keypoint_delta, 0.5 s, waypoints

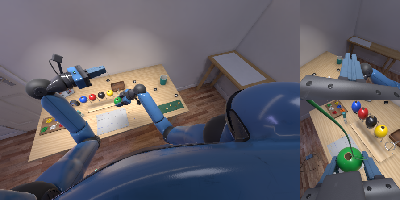R -228 627 376, -75 66 4, 5 0 100, 59. L -223 324 367, 74 17 65, 66 0 -75, 2. Base. Camera 1704, 0 85 53, 100 0 0

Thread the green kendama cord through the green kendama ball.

R501502500499497510498497490 L500499500498502503504502496 B500500500
